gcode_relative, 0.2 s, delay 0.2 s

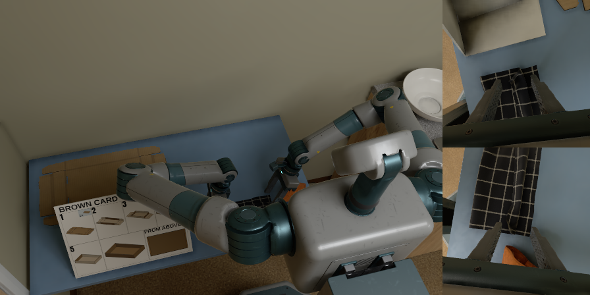R 436 -5 35, -12 33 -94, 99 1 -12, 60. L 417 251 33, -12 24 -96, 99 -6 -14, 60. Base. Camera -306 437 1550, 55 -17 -82, -24 -97 4

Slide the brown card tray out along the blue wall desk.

T1 G91 G1 X3.0 Y3.5 Z-5.8 A-2.3 B-2.3 C0.1 S60.2
T2 G91 G1 X5.9 Y0.5 Z-4.1 A-0.1 B-1.6 C0.1 S60.4
